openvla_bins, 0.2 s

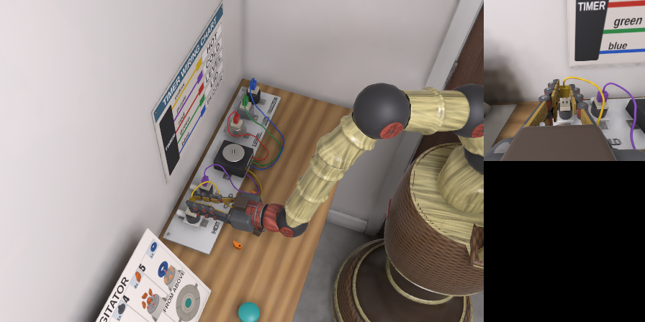R -122 114 1460, -90 -14 41, 36 -76 54, 21. Camera 1385, 0 -57 -82

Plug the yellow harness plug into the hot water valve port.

128 132 134 128 128 128 0
